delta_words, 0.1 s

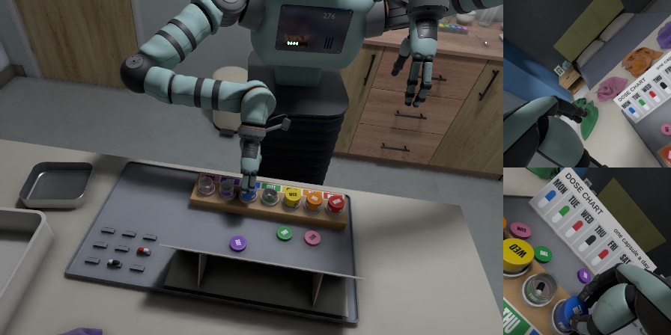R 42 637 588, 0 100 0, -15 0 -99, 19, tips 13 23 104, 18 54 105, 4 55 105. L 302 330 569, 0 100 0, 0 0 100, 81, tips 13 10 103, 18 -89 104, 3 -90 105. Base. Camera 721, 5 70 71, 100 -7 0

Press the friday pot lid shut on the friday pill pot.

R down 11 away 1 tipaway 0 close 9t500509498i500496499m500498499 L right 0 tipaway 0 B500500500
